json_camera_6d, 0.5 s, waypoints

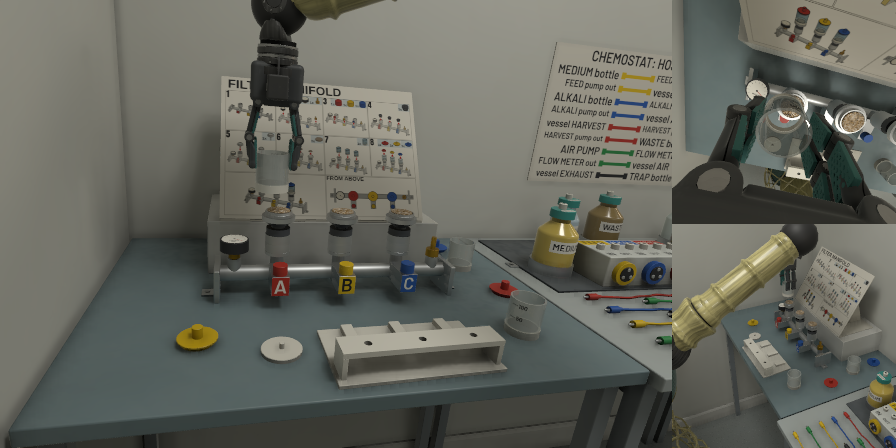R -105 -112 715, -9 95 30, 98 3 20, 53. Camera 362, 8 -95 -29
{"arm": {"position": [-0.105, -0.112, 0.715], "rotation": [-0.181, -0.310, 0.934, 0.979, 0.032, 0.200], "gripper": 0.053}}

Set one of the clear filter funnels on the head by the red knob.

{"arm": {"position": [-0.095, -0.090, 0.725], "rotation": [-0.210, -0.305, 0.929, 0.974, 0.018, 0.226], "gripper": 0.043}}
